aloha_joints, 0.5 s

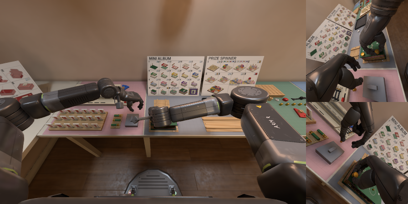R joints 81 22 -103 117 35 -80 95, 402 3 77, 0 1 -100, 99 17 0, 10, tips 14 34 124, 24 60 125, 5 58 125, -10 43 55, -22 42 51. L joints 79 47 -89 105 81 -47 -2, 463 103 115, 0 0 -100, -50 87 0, 28, tips 15 -25 125, 24 -68 125, 6 -68 126, -10 -40 66, -21 -39 59. Torso joints 314. Base. Head 0 47. Camera 84 0 603, 66 0 -75, 0 -100 0
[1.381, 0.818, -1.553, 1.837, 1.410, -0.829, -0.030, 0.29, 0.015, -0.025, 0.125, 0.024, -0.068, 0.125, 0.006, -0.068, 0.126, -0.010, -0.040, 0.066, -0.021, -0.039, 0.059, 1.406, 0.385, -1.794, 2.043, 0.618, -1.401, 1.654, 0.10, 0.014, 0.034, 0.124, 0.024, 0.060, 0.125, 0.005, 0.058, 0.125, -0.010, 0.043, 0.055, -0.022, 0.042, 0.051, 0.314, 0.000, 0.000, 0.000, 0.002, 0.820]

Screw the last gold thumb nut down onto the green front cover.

[1.382, 0.818, -1.552, 1.838, 1.412, -0.830, -0.031, 0.29, 0.015, -0.025, 0.125, 0.024, -0.068, 0.125, 0.006, -0.068, 0.126, -0.010, -0.041, 0.066, -0.021, -0.039, 0.059, 1.347, 0.247, -1.726, 1.949, 0.672, -1.734, 1.976, 0.00, 0.017, 0.052, 0.119, 0.023, 0.052, 0.122, 0.005, 0.052, 0.122, -0.010, 0.044, 0.055, -0.021, 0.042, 0.051, 0.313, 0.000, 0.000, 0.000, 0.001, 0.819]
